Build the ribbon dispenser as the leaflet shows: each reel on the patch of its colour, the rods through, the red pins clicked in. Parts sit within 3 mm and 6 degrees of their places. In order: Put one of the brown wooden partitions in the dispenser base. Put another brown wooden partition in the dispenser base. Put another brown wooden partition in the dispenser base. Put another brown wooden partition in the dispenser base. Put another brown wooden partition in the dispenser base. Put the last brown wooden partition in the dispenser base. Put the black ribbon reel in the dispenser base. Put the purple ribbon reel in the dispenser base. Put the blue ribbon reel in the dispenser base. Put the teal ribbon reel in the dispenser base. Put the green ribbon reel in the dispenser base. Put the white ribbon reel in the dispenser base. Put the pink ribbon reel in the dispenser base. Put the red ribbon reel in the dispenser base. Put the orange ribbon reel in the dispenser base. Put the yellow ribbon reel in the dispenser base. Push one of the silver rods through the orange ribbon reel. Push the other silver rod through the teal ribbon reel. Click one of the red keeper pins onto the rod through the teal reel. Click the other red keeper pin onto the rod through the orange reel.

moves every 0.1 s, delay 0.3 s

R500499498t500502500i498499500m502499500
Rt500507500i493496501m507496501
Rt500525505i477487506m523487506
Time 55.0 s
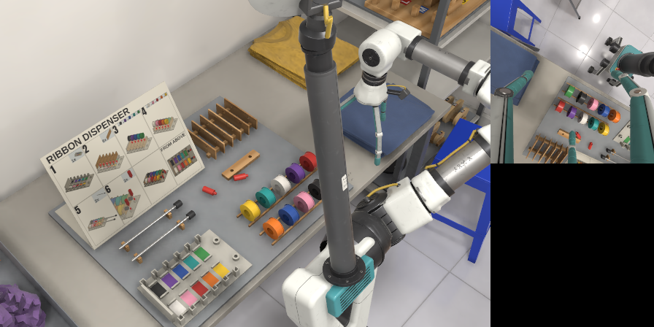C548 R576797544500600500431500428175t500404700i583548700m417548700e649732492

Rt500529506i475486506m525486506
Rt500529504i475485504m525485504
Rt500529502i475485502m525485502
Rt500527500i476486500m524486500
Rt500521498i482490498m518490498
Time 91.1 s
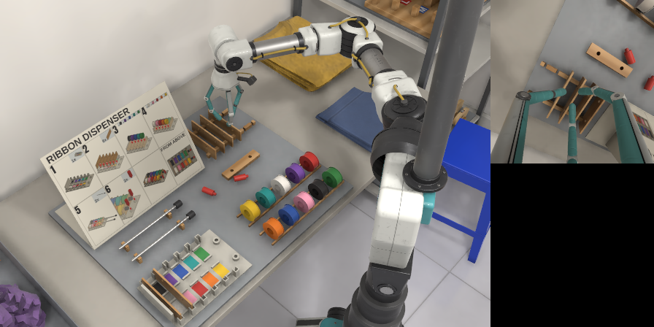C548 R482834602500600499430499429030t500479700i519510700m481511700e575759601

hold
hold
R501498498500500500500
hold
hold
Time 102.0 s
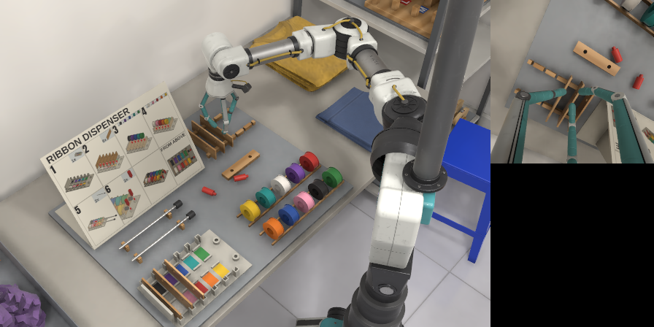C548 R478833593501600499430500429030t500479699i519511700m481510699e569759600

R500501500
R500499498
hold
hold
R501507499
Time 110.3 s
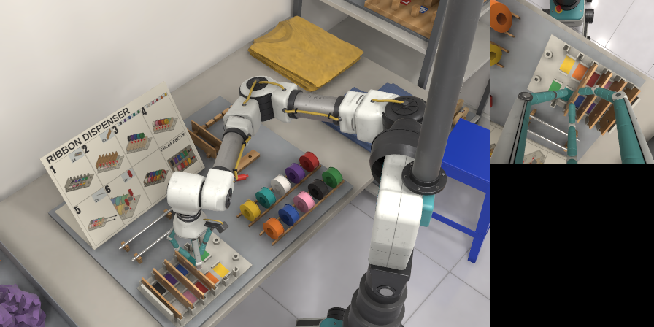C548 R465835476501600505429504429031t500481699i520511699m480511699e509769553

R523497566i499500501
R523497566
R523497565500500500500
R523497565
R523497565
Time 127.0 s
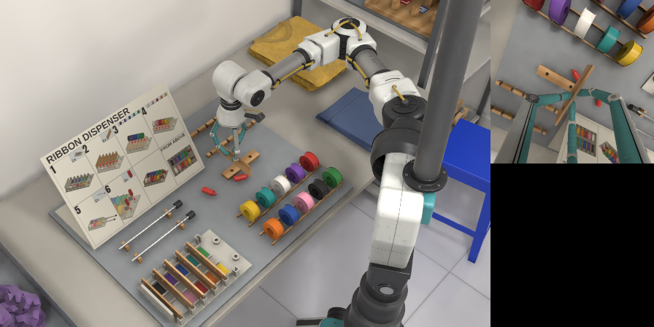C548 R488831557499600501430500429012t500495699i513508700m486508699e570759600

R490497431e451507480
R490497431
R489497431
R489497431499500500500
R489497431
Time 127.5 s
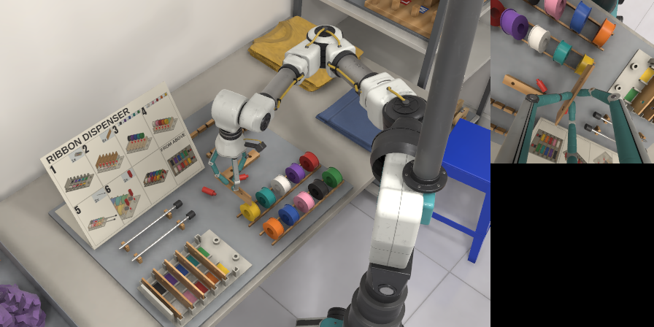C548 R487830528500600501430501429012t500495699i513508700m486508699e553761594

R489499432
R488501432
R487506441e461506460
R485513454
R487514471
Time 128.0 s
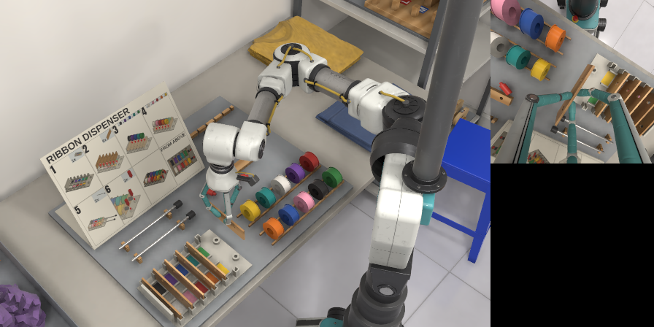C548 R482830499500600500429500429012t500495699i513508700m486508699e530765579

R492510485
hold
hold
R501499499
hold
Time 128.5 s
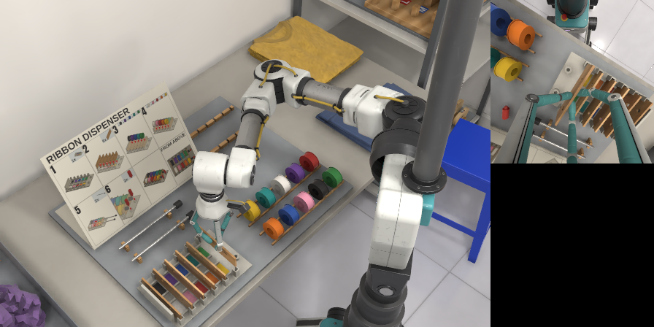C548 R477834484500600500429500429012t500495699i513508700m486508699e517768566

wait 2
R501502500498499501500
R501506501497498503500
R501512501
R501517501498499502500
R501521499
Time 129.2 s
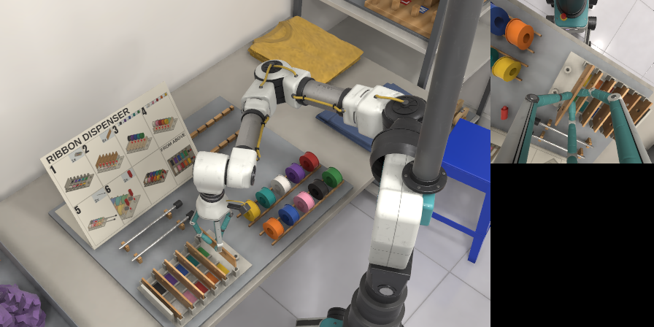C548 R477835484500600499430499429012t500495699i513508700m486508699e518768566

R501522499
R501516499
R501508499
hold
hold
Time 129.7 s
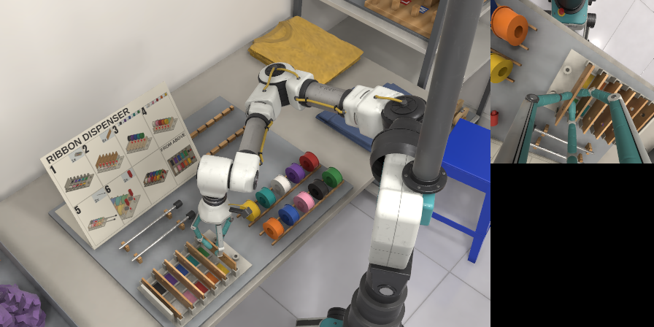C548 R477842484497600496431496428012t500495699i513508700m486508699e521773568

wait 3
R500500499
hold
hold
Rt500501500i500499500m501500500
Ri500499500m501500500
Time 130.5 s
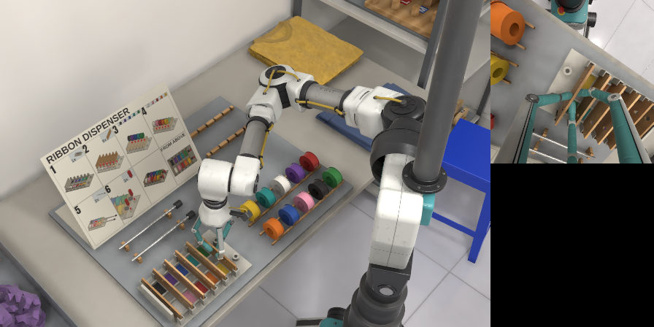C548 R477844484497600496431495428012t500495699i513508700m486508699e521774568

Rt500500499i501500500m499500500
R501497499t500499500i501500500m498500500
R501486499t500499500i502501500m497500500
R501473499t500498500i503501500m497501500
R501463499t500493500i505502500m495502500
R501463499t500488500i506503500m494503500
R501474499i503501500m497502500
Rt500494501i499499500m501500500
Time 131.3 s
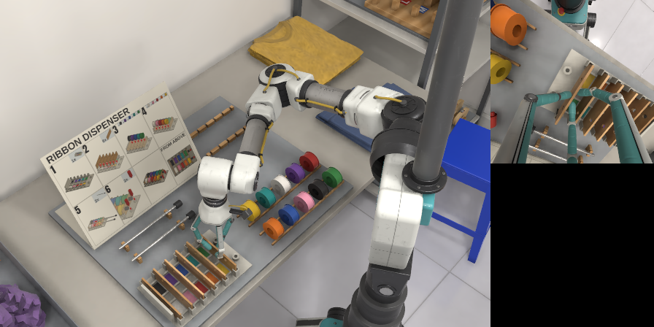C548 R477841484497600496431495428017t500492699i516510700m484509700e521773568

hold
Rt500499500
hold
hold
B499501498
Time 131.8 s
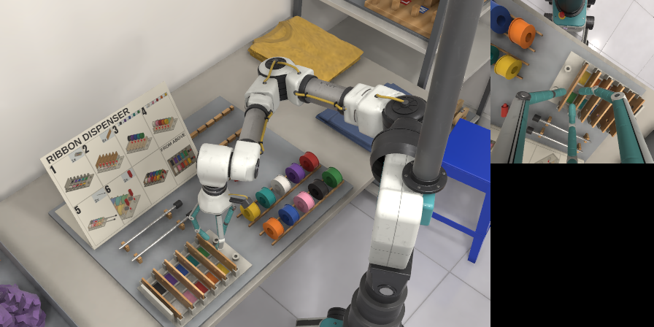C548 R477831484497600496431495428030t500479700i519511700m481511700e520768569

B497505490
B494512480
B491520469
B487527458
B485532448
B483537440
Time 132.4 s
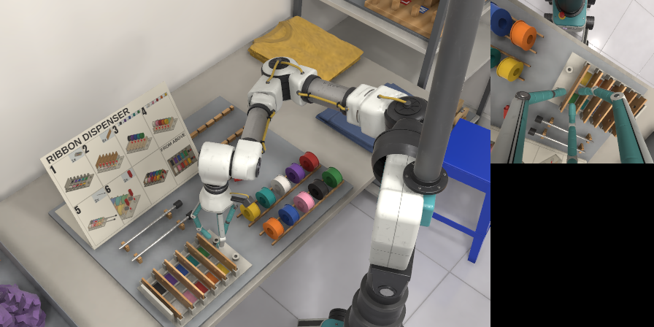C548 R478832486497600496429495430030t500479699i518510700m481511700e523768568

B481541434
R500499499 B479545428
B479548423
B478550419
B478551417
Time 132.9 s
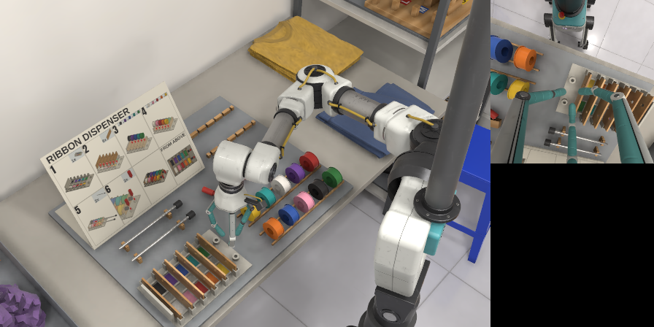C548 R488831486497600497417495445030t500479699i518510700m481511700e547768558

B478551418
B478550419
B478548422
B480546427
B481542433
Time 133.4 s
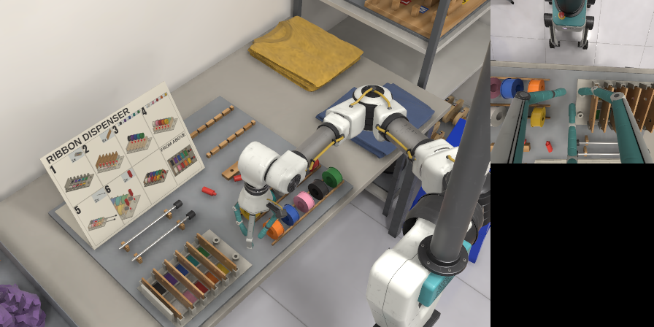C548 R503831485496600498404495471030t500479699i518510700m481511700e580768537

B483537440
B485532448
B488526457
B490520467
B494513478
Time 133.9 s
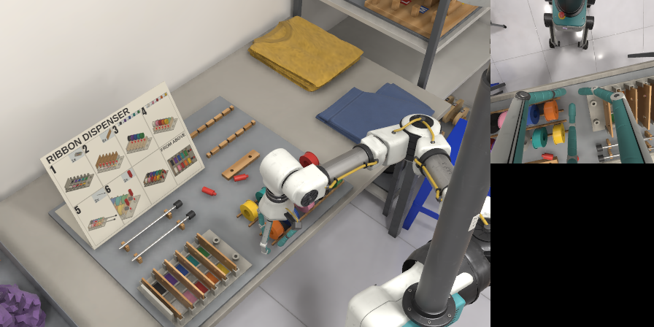C548 R515831480496600499400495497030t500479699i518510700m481511700e604768510

B497507489
hold
hold
hold
hold
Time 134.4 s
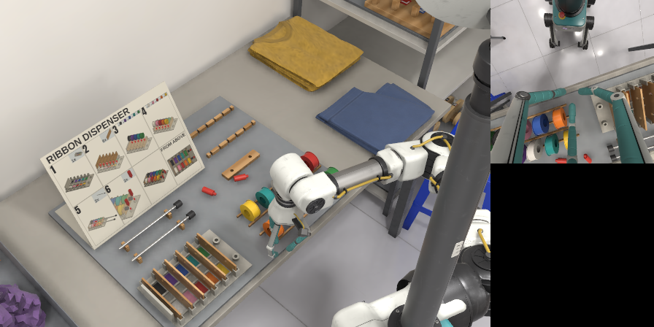C548 R519831477495600500400495508030t500479699i518510700m481511700e612768498

hold
R505498511501504502500
R512497526501509505500
R522496543501515508500
R527496552502518510500
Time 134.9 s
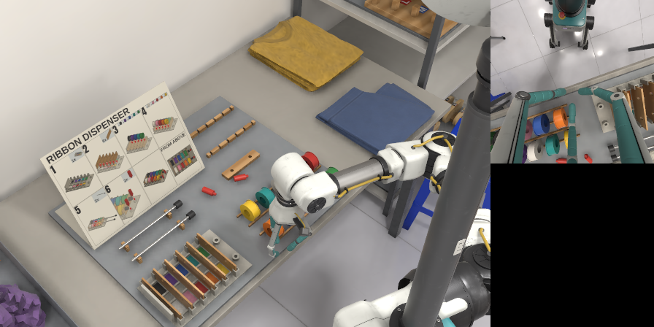C548 R520831478495600500400495508030t500479699i518510700m481511700e612768498

R530496558503520511500
R530496559504520511500
R530495560505520510500
R529496560506520510500
R529496560506520510500e540498485
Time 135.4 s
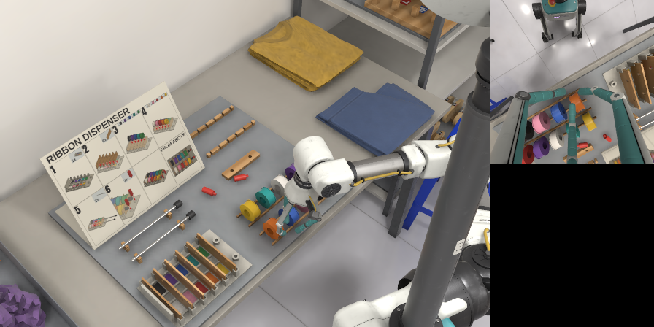C548 R527830495485599504405484527030t500479699i518510700m481511700e629768496

R529496559507521510500
R529497559507521509500
R527501555508520508500
R520511541506515506500
R512521524
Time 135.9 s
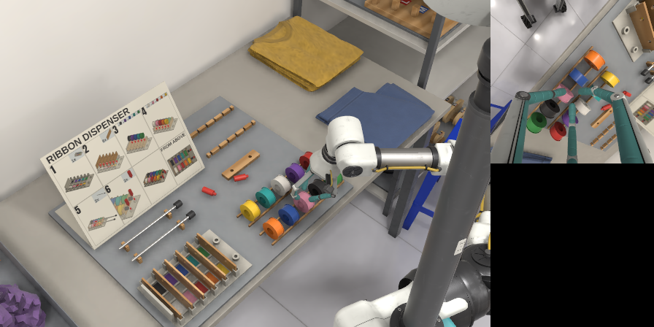C548 R539829522473595517421468552030t500479699i518510700m481511700e647768490

R504519510
hold
hold
hold
R500499498
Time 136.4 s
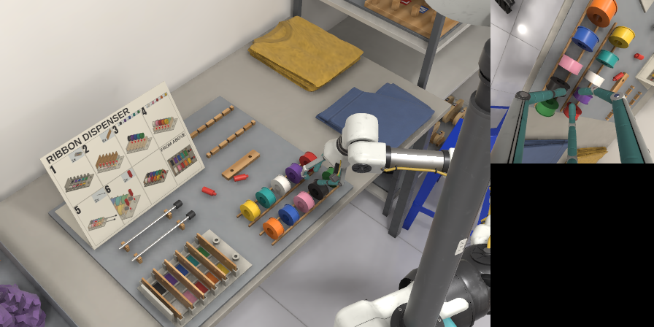C548 R547834539470591529435458563030t500479699i518510700m481511700e654772486

hold
Rt500490501i494497500m505497500
Rt500488502
Rt500488502i494497500m505497500
Rt500488502i496497500m506497500
Rt500488501
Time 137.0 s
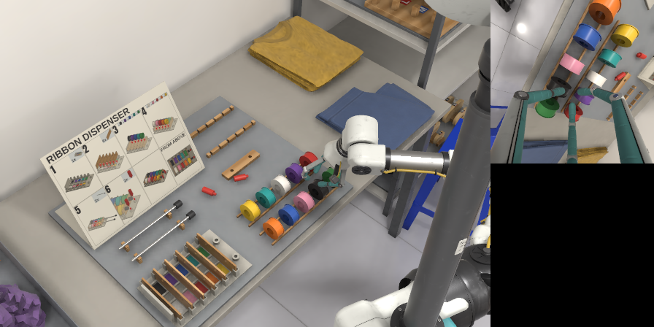C548 R547835540470591529435458563030t500472700i515509700m484509700e654772485

Rt500488501
Rt500488501
Rt500488500
Rt500489500
Rt500491499
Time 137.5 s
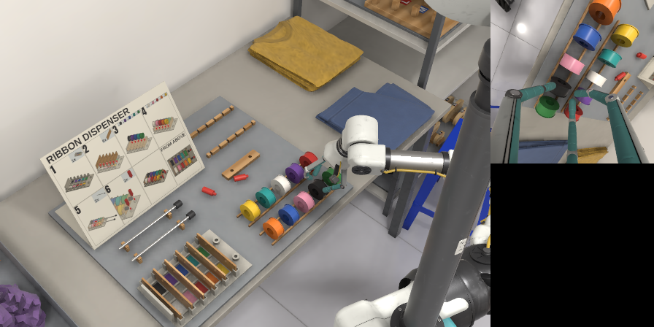C548 R547835540470591529435458563034t500452703i510505700m491506700e654772486

Rt500492499
Rt500493498
Rt500493498
Rt500493498
R499500499t500495499
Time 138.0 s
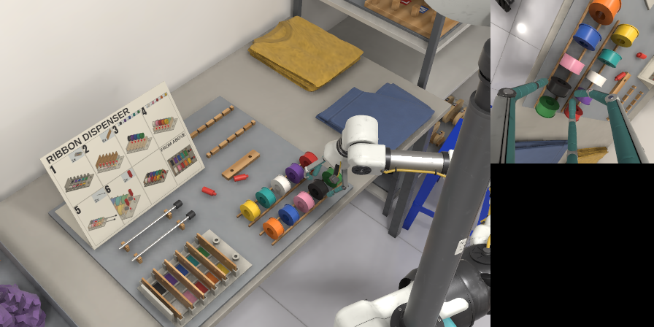C548 R547835540470591529435458563045t500435702i510505700m491506700e654772486

R498509504501501500500
R498519508
R497525509500501500500
R497523508
R498516504
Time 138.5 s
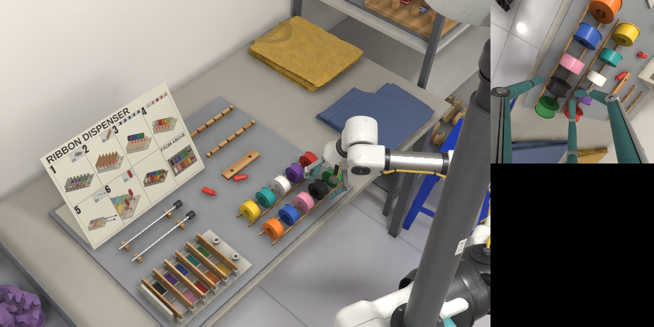C548 R547836540470591530435458563051t500427700i510505700m491506700e654772486

hold
hold
hold
Rt500509501
Rt500510501
